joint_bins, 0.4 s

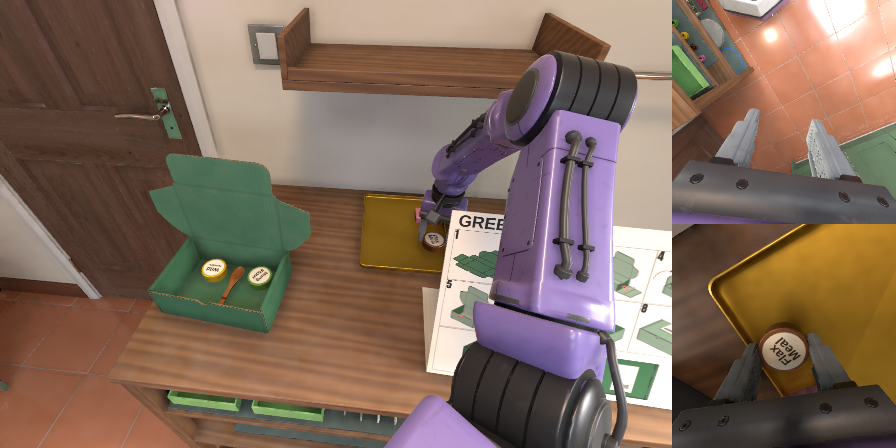R joints 152 43 -40 90 -1 -49 34, 354 -635 30, 0 0 -100, 92 40 0, 54. L joints 147 56 41 112 -32 -99 71, 455 278 199, 0 0 -100, 0 100 0, 56. Torso joints 685. Base. Head -44 43. Camera 110 -58 607, 53 -51 -68, -69 -72 0

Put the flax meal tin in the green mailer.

149 98 125 154 135 120 135 119 128 128 128 128 128 128 128 151 128 128 128 128 128 128
